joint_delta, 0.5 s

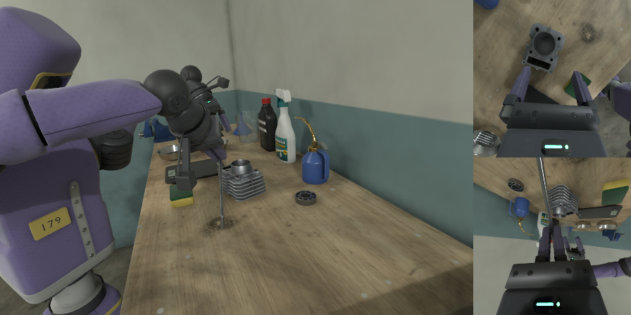R joints 124 -3 -97 65 -39 57 -53, 358 193 194, -8 67 -74, -92 -33 -20, 5. L joints 68 133 -44 114 129 -74 -24, 226 384 190, 49 -13 -86, -26 -97 0, 68. Torso joints 298. Camera 634 -180 345, -50 80 -33, 86 50 -10

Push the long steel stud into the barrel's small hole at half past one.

R498522535588511284620495
